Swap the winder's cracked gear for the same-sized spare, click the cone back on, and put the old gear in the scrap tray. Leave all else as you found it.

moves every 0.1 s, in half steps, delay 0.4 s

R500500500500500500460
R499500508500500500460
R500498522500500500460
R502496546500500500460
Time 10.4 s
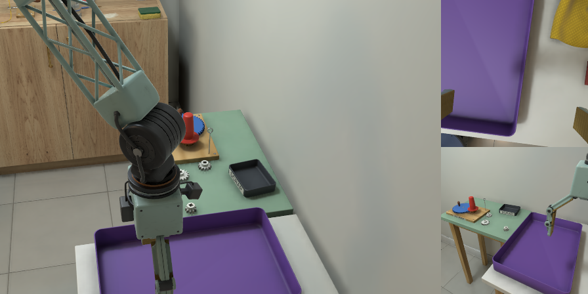C536 R476715439500600500525500403176e398547470

R503496573500500500460
R503494595500500500460
R503492607500500500460
R502492611500500502460
R504494611502500502463
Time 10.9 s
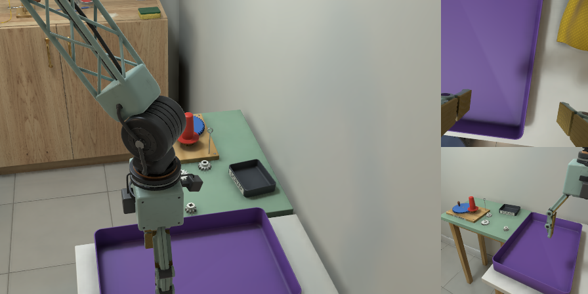C536 R476714449500600500525500403121e398545476

R504492609
R504490609
R502492611
R502494611
R504494609
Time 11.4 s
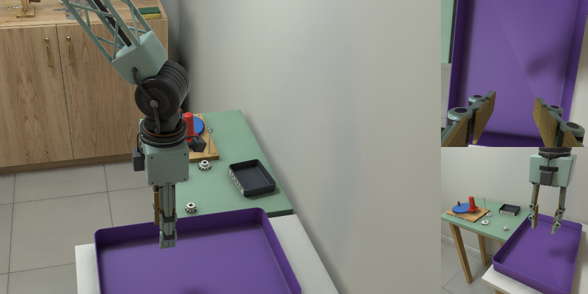C536 R477712479500600499525499403056e399540494

R504492609
R504492611
R504492611
R504494611
R504494609
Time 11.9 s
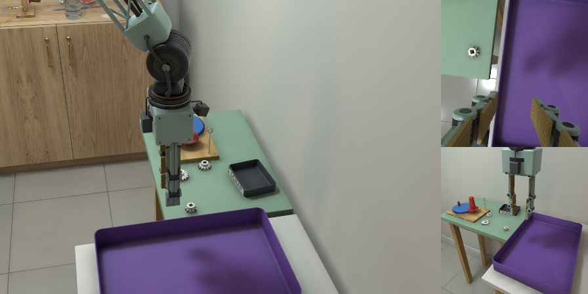C536 R477711506500600499525499403056e399538509

R504492609
R502492609
R502494611
R504494611
R504494609
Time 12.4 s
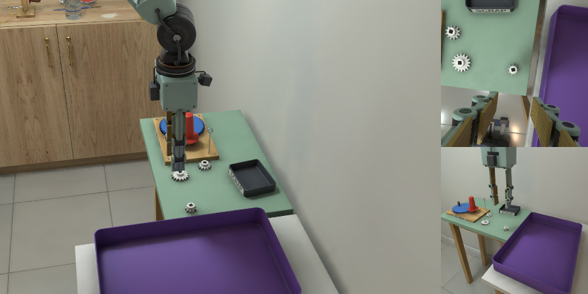C536 R479708539500600499525499403056e398538531

R504492609
R504494611
R504494611
R504494611
R502492609
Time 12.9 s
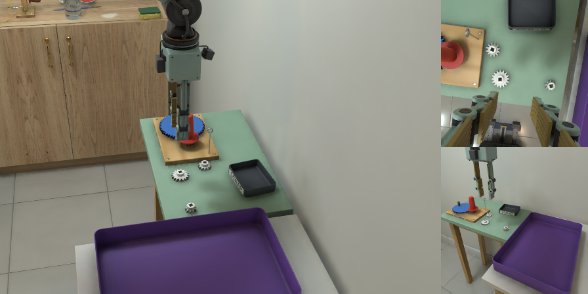C536 R479706570500600499525499403056e397540548

R503494605
R504494597
R504496577
R501498551
R500500524
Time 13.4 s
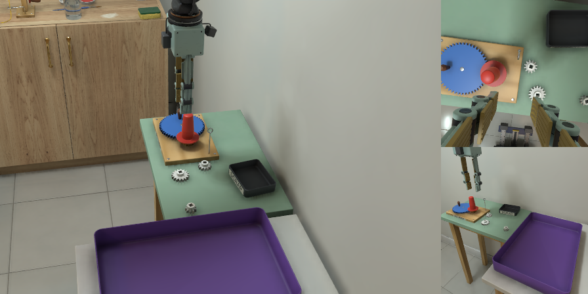C536 R480704600499600499525499403056e396545565

R499498508
R500498502
hold
hold
R504510497
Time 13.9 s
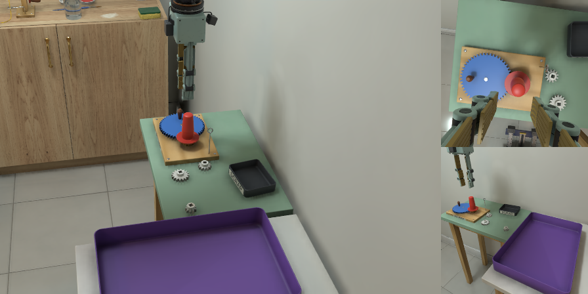C536 R480704612500600499525499403056e396548572

R507526495
R511556494
R513586492
R509604492
R506606497500500498500
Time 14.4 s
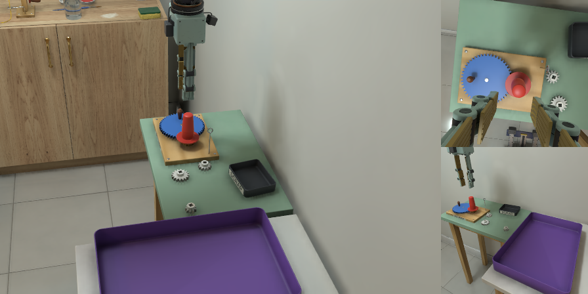C536 R481706612500600500525500403056e397549572

R502592500
R500580500
R498558500
R500534500
R500516500
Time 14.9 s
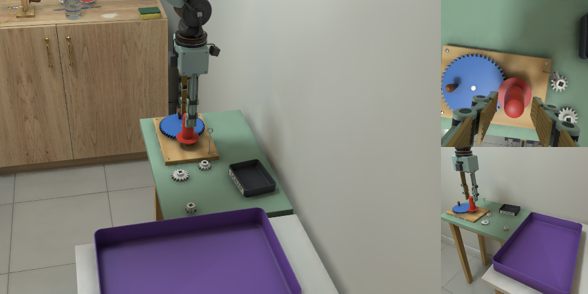C536 R483729610499600500525500403056e405562574

hold
hold
hold
R500500500500500500460
R500500500500500500460
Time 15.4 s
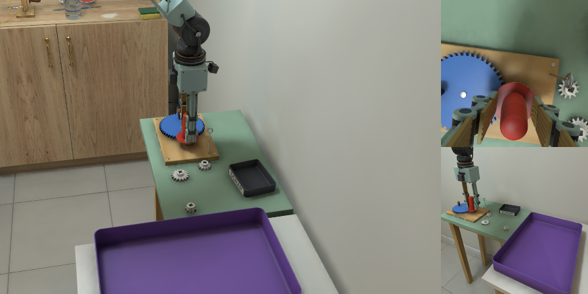C536 R483741610500600500525500403056e409570576

R500500500500500500460
R500500500500500500460
R500500500500500500460
R500500500500500500490
R500500500500500500490
R500494500500500500490
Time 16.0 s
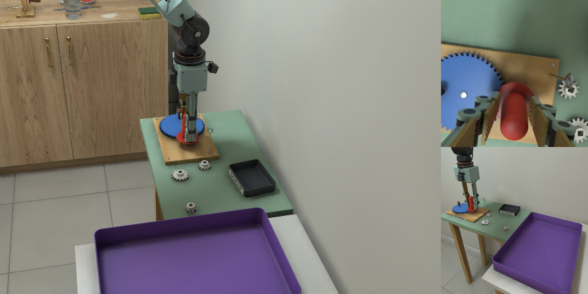C536 R483741610500600500525500403036e409570576

R500486500
R500474500
R500460500
R498458500
R500472500
R512470508
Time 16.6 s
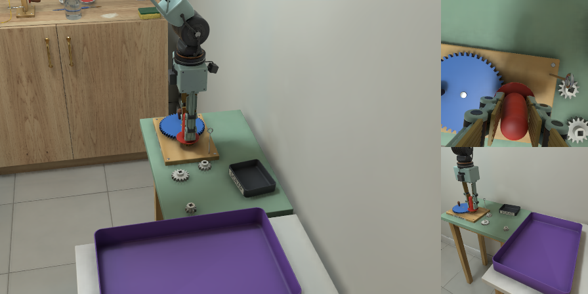C536 R483740610500600500525500403035e409569576

R531462523
R554484541
R573516554
R580546559
R580560559
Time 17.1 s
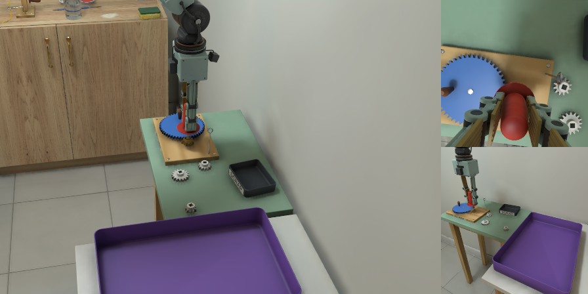C536 R484730611500600500525500403035e406564575

R575564555
R568564551
R552552537
R535534524
R521518514
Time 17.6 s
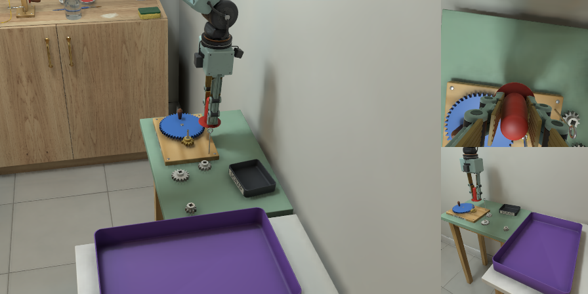C536 R504736626497600499525499403035e417593584

hold
hold
hold
R500502500
R502514500
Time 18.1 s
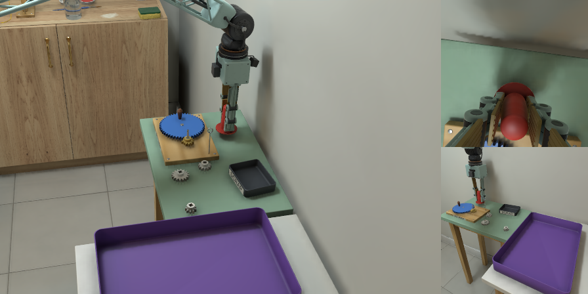C536 R514746633499600499525500403035e421608587

R502526500
R502530500
R500522500
R500512500
hold
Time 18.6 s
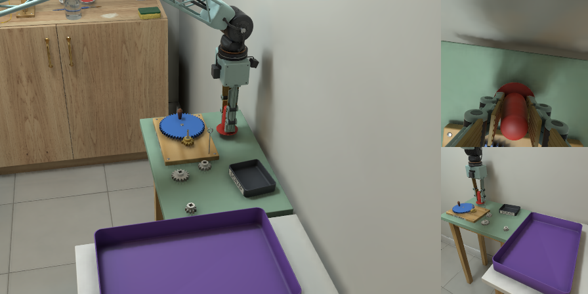C536 R515748634500600500525500403035e421610587

hold
R500502500500500500516
hold
hold
hold
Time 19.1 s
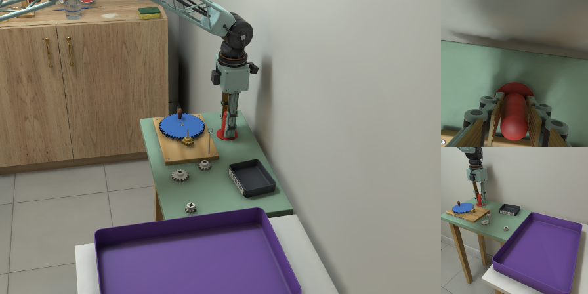C536 R515752634500600500525500403035e422612587

hold
R500500500
R500494500
R500484500
R500464500
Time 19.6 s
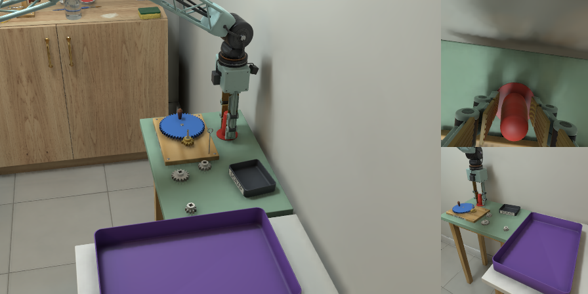C536 R515752634500600500525500403051e422612587

R500442500
R500422500
R500410500
R491418494
R472436483
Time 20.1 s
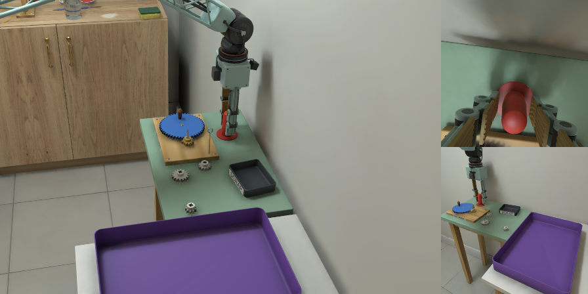C536 R515745634500600500525500403051e420606587

R453460468
R437482457
R426500451
R424512449
R427524448
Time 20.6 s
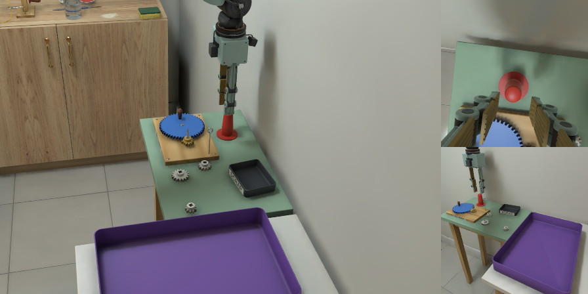C536 R511727631501600500525500403051e416592584

R431532447
R443544454
R454554462
R471556475
R488546490
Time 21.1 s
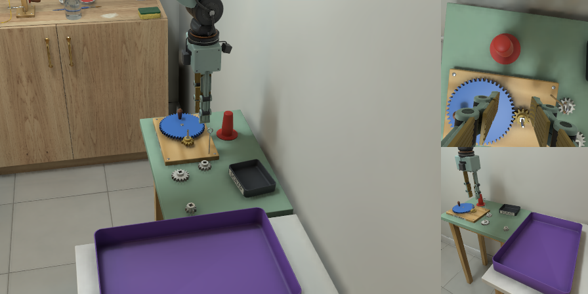C536 R490730616501600501525500403051e408568577

R498532498
R502522502
R500512500
hold
hold
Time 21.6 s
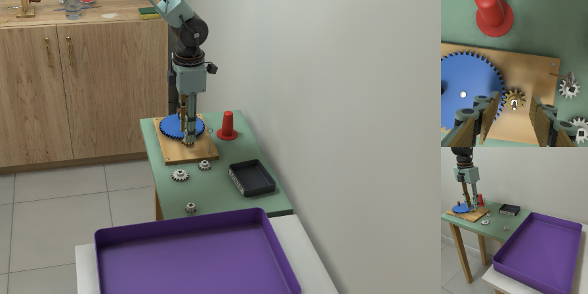C536 R483743610500600500525500403051e410571577

hold
R500500500500500500460
R500500500500500500460
R500500500500500500460
R500500500500500500460
R500500500500500500471
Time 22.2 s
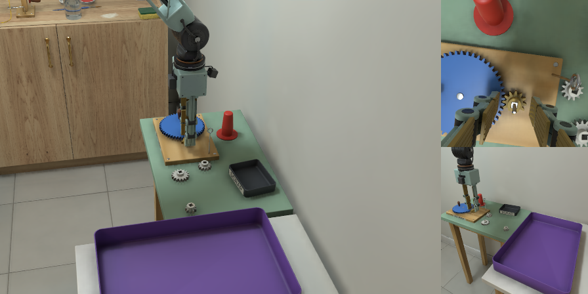C536 R483744610500600500525500403051e411573577

hold
hold
hold
R500494500
R500484500
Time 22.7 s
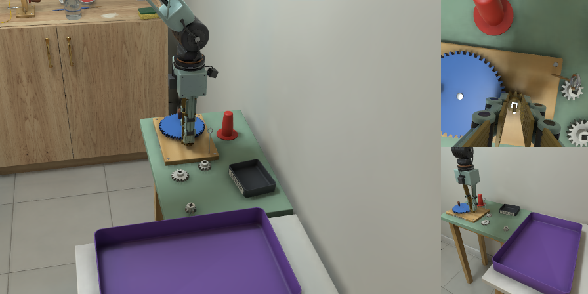C536 R483744610500600500525500403020e411573577

R500470500
R500458500
R500450500
R500450500
R502454491500504500500
R506458475500510500500
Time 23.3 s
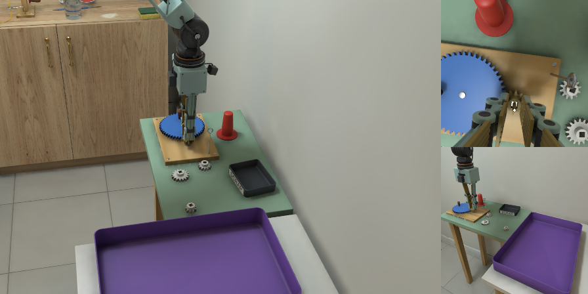C536 R483740610500600500525500403020e408569576

R511466451500518502500
R523480427500524502500
R535496414500526502500
R545510414500528500500
R560522428498530500500
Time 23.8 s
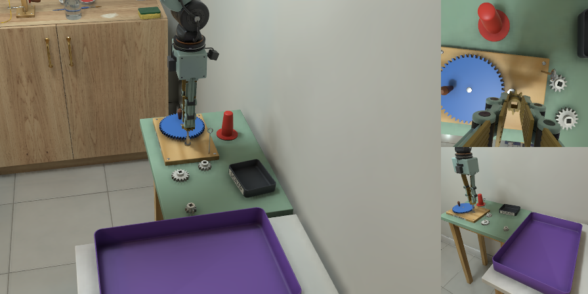C536 R483727607501600500520500402020e405560571

R573528444498530498500
R585532456498528498500
R590530461497528496500
R593526465499528496500
R592526467499530494500
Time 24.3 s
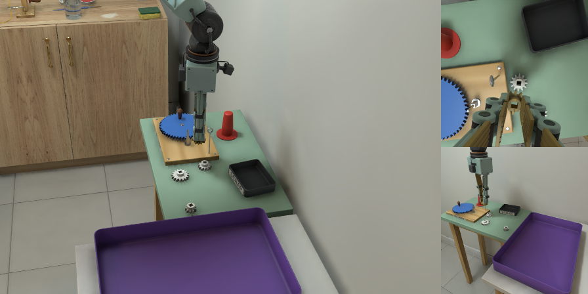C536 R496728586499600501493501400020e414567558

R588526470499528494500
R580526473499524494500
R563522478499520494500
R542514486501514494500
R522506496
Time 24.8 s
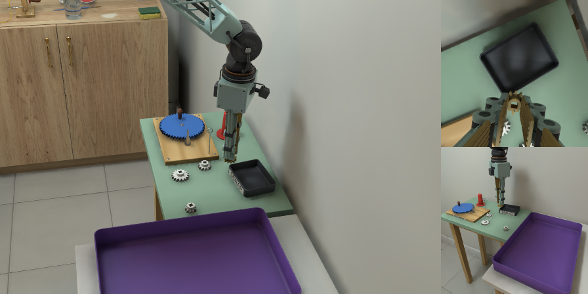C536 R520736575498600500466499406020e427589551

R508500501499502496500
hold
hold
hold
R500512500
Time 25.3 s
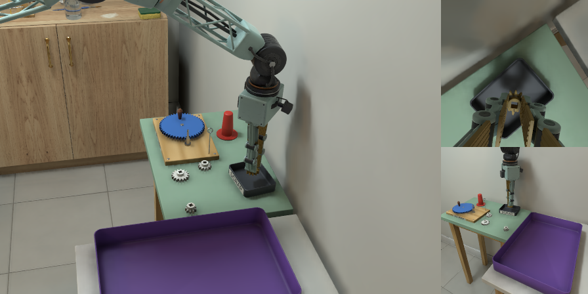C536 R532740571500600500454500411020e431599549

R500524500
R500538500
R500544500
R500538500
R500522500
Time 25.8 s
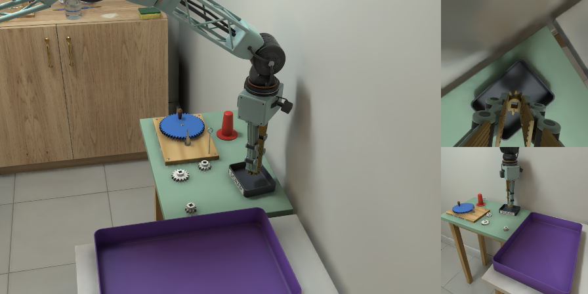C536 R532741571500600500454500411020e432600549

R500506500
hold
hold
R500504500500500500525
hold
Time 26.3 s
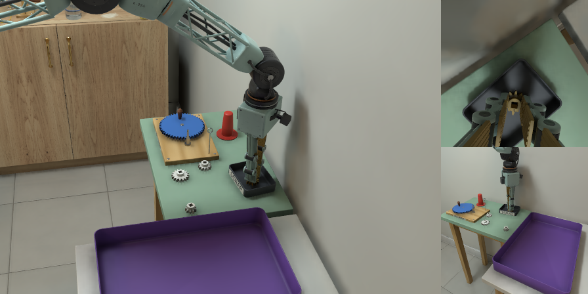C536 R532749571500600500454500411020e433605550

hold
hold
hold
hold
R500492500
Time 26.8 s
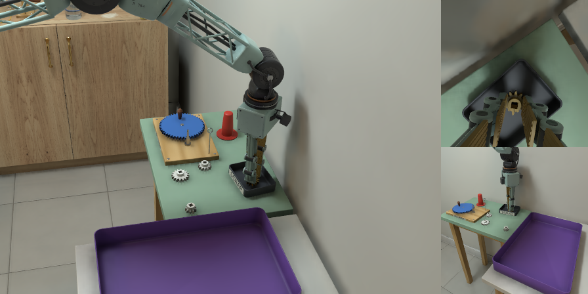C536 R533750571500600500454500411039e433606550

R500480500
R492464503500508500500
R479450510500520500500
R462450517500528500500
R445468524500534502500
R436490530500536502500
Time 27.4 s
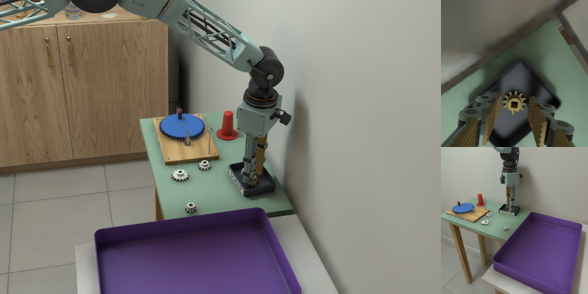C536 R532747571500600500453500412045e432602550

R434500530498536502500
R432504531498536502500
R432510531500536502500
R432512531501536504500
R436512530501536504500
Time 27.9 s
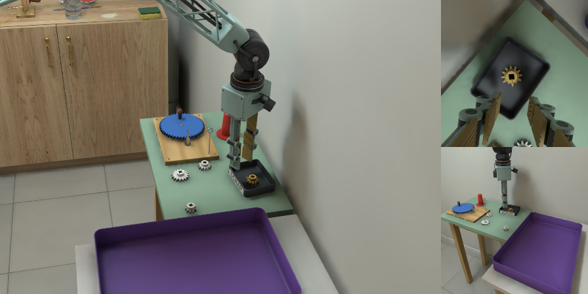C536 R521739576501600500432501427045e426587553

R444510527501532504500
R457506518500524502500
R477504510500512502500
R491502504501504504500
hold
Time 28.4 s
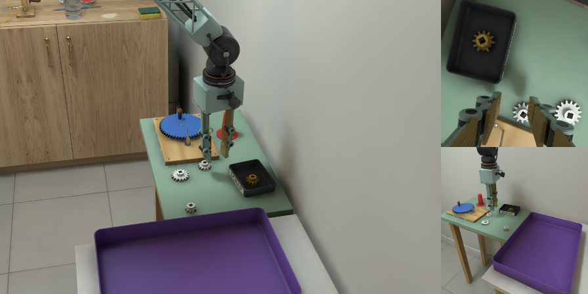C536 R503741585501600500411501455045e419577559

hold
hold
R500508500
R500518500
R500530502
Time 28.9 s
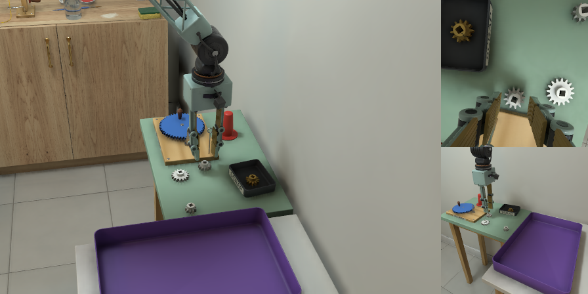C536 R497743587500600500406500466045e417574561

R500534502
R500528500
R500518500
R500506500
hold
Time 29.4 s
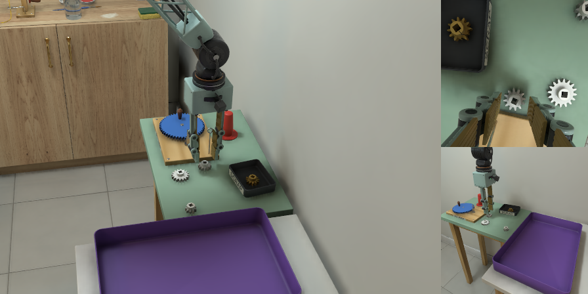C536 R497746587500600500406500465045e419577562

hold
R500500500500500500460
R500500500500500500460
R500500500500500500460
R500500500500500500460
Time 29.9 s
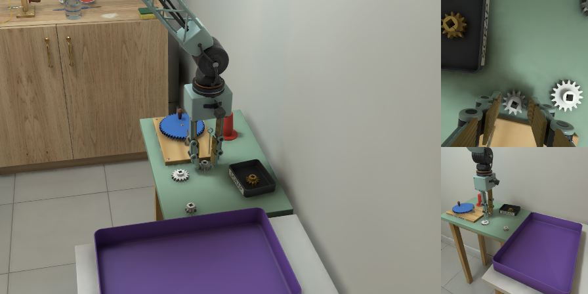C536 R497750587500600500406500465045e420580562

R500500500500500500467
hold
R500498500
R500488500
R498476498
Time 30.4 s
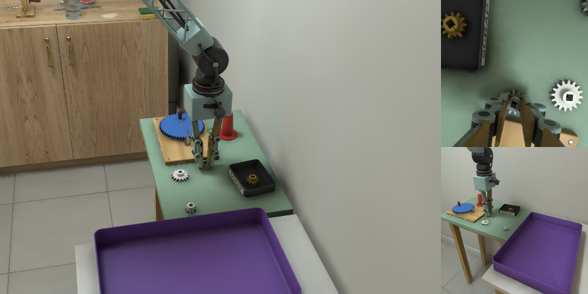C536 R497750587500600500406500465020e420580562

R484456493500494500500
R469440487500490500500
R454432504500488500500
R448436528498486502500
R456446559497486505500
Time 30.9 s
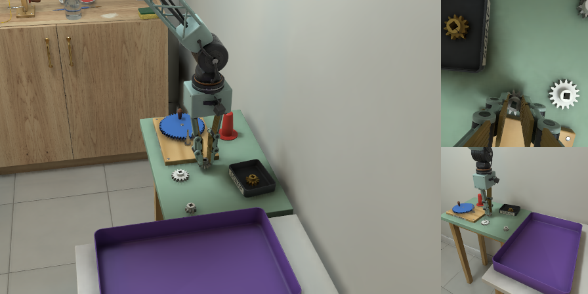C536 R497747587500600500406500465020e419578562

R472458580497486505500
R484476588499486504500
R488492579500488502500
R492502556502492502500
R496504535502496500500
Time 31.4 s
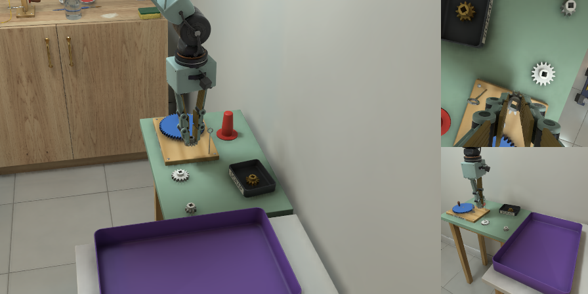C536 R485729597501600500412501453020e407560567

R499504514502498500500
hold
R500500500
hold
hold
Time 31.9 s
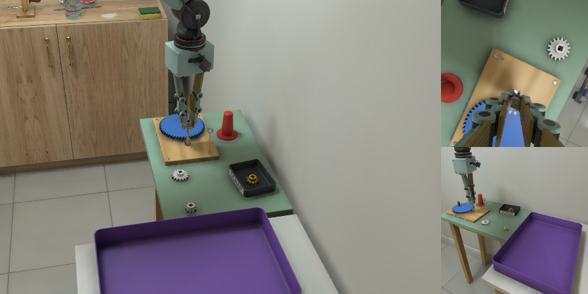C536 R483729610500600499415500447020e405563575

R500510500
R500520500
R500530500
R500534500
R500538502
R500536500
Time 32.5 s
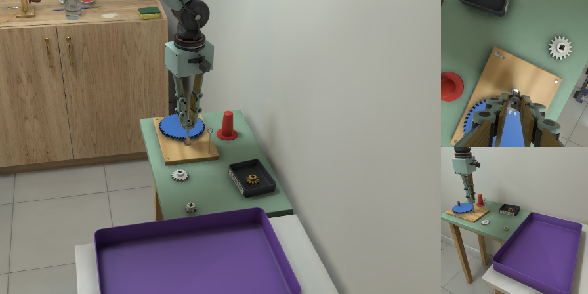C536 R483730610500600500415500447020e406564575

R500536500
R500532500
R500526500
R500518500
R500510500
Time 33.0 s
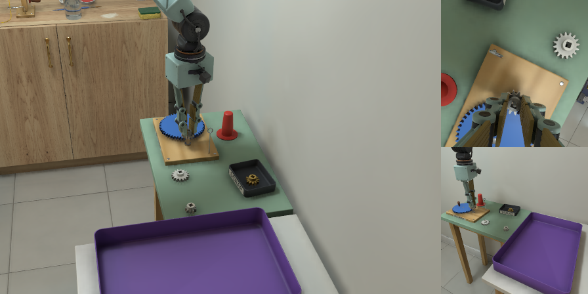C536 R483740610500600499415499447020e409570577

R500504500
hold
hold
R500504500500500500536
hold
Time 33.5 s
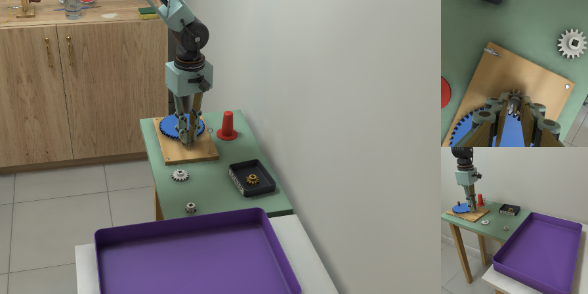C536 R483744610500600500415500447020e410573577

hold
hold
hold
hold
hold
hold
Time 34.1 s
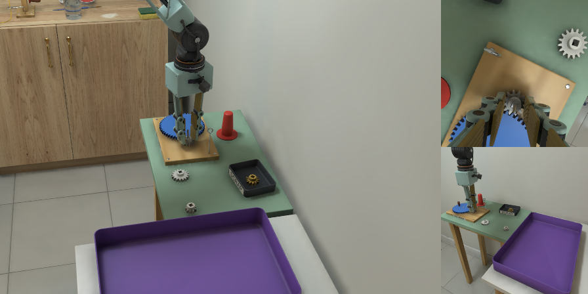C536 R483745610500600500415500447039e411573577

R500494500
R500484500
R500468500
R500450500
R507440507
R523440516
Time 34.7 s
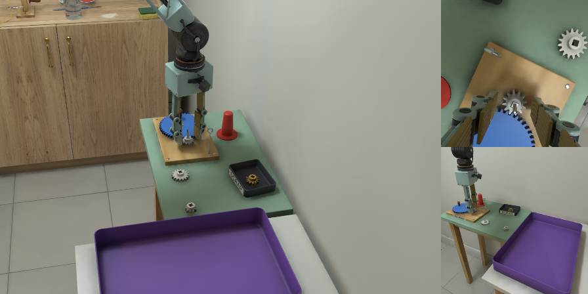C536 R483743610500600500415500447056e410572577

R545456532
R566468549
R578484559
R585496562
R582502560
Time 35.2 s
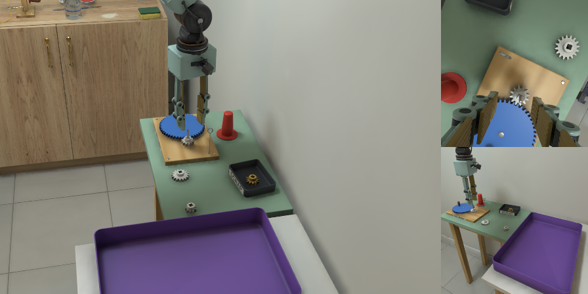C536 R488729614500600500415500447056e407567576

R575506555
R559508544
R540508529
R523506516
hold
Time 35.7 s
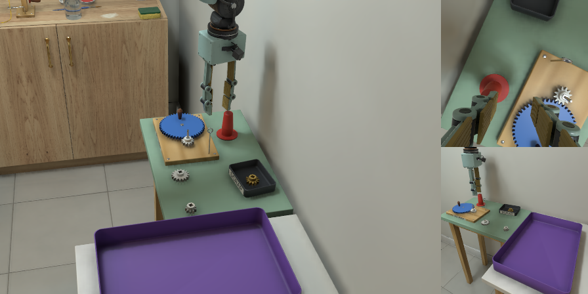C536 R509727630498600499415498447056e415589584

hold
hold
R502514500
R502534498
R500562498
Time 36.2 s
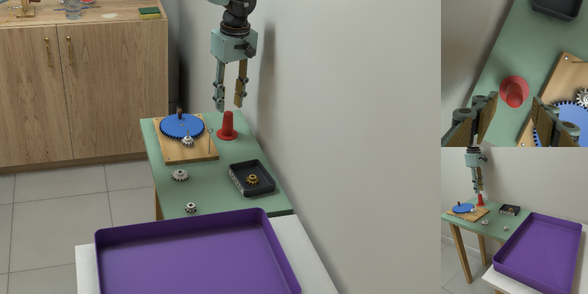C536 R514728634499600499415499447056e418597586

R500578500
R502584502
R500576500
R500552500
R500530500
